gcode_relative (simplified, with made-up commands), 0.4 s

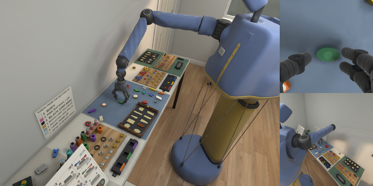R 820 -218 861, 0 0 -100, -83 56 0, 53, tips 0 -39 176, 15 37 178, -15 37 178. Base. Camera 972 944 1901, -20 -75 -63, -98 20 7

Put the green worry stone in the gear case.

G91 G1 X0.0 Y0.0 Z-15.2 A-0.1 B-0.1 C-0.8 S44.5
M100 (thumb) 0.0 4.3 -0.1
M100 (index) 0.0 -5.3 0.0
M100 (middle) 0.0 -5.4 -0.1
